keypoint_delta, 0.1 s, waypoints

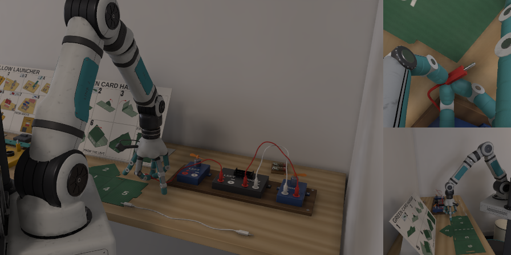R -117 592 1183, 0 100 0, 67 0 75, 7, tips 0 -12 131, 95 -31 143, 7 10 132, -6 7 132, -90 -30 145. Base. Camera 617, 1 33 94, 100 -3 0

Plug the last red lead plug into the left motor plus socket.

R517495488501500509500500490t500505496i505498496m496495496r504495496l501500500 B500500500
